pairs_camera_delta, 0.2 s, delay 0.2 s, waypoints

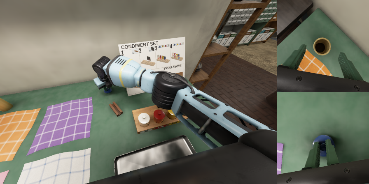R -207 -24 607, -21 45 86, 74 -50 45, 15. L -745 4 417, -35 36 87, 67 -55 50, 75. Base. Head -12 48. Camera 463, 0 -67 -74

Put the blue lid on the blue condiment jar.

R: position x=+0 y=-3 z=-3 rotation rx=+0.1 ry=-0.1 rz=+0.2 grip=-2 | L: position x=+0 y=+0 z=+0 | base forward=+0 left=+0 turn_left=+0.0
